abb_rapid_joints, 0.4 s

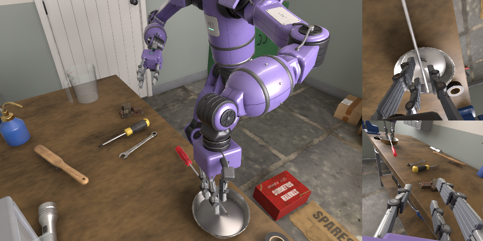R joints 12 60 -37 139 5 -23 -145, 396 -38 88, 62 71 -34, 75 -66 0, 50. L joints 51 83 -41 73 -101 78 81, 539 595 66, 3 16 -99, -98 21 1, 24. Torso joints 500. Camera 844 865 612, -46 -65 -60, -82 57 0
T_ROB_R: MoveAbsJ [11.9,59.5,-37.0,138.9,5.0,-23.3,-145.4], vmax, fine, tool0;
T_ROB_R: g_MoveTo 50.0;
T_ROB_L: MoveAbsJ [50.8,83.0,-41.0,72.9,-100.9,77.7,81.1], vmax, fine, tool0;
T_ROB_L: g_MoveTo 23.9;
Set_torso [500.3];

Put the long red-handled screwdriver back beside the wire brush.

T_ROB_L: MoveAbsJ [50.7,83.0,-41.0,72.9,-100.9,77.7,81.2], vmax, fine, tool0;
T_ROB_L: g_MoveTo 0.0;
